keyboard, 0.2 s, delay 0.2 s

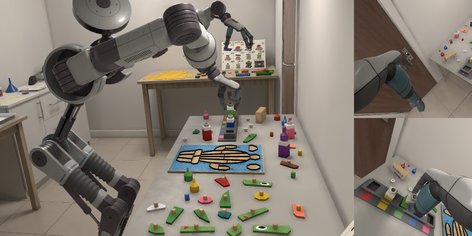R 227 445 1604, -1 100 0, 99 1 -17, 16, tips 22 32 153, 23 81 155, 9 55 79. L 340 202 2026, 0 100 0, -88 0 48, 119, tips 22 14 152, 30 -130 154, 6 -130 154. Base. Camera 557, -2 29 96, 100 8 0

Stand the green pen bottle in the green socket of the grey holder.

R> f5 x15
